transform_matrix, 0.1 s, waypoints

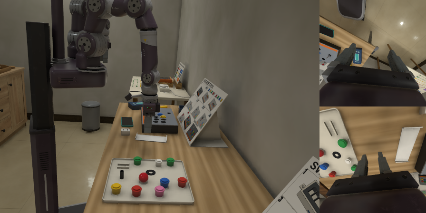R 263 -369 974, 1 1 -100, 33 94 1, 32. L 234 372 1169, 0 0 -100, 0 100 0, 94. Base. Camera -138 -1321 1380, 41 87 -28, 91 -41 7
right matrix: -0.945 0.327 0.006 0.263 0.327 0.945 0.008 -0.369 -0.003 0.010 -1.000 0.974; gripper: 0.032
left matrix: -1.000 0.000 -0.001 0.234 0.000 1.000 -0.001 0.372 0.001 -0.001 -1.000 1.169; gripper: 0.094
base: 0.000 0.000 0.000

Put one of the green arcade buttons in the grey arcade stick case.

right matrix: -0.944 0.329 0.002 0.217 0.329 0.944 -0.001 -0.429 -0.002 -0.001 -1.000 0.949
left matrix: -1.000 0.000 -0.001 0.234 0.000 1.000 0.001 0.372 0.001 0.001 -1.000 1.169
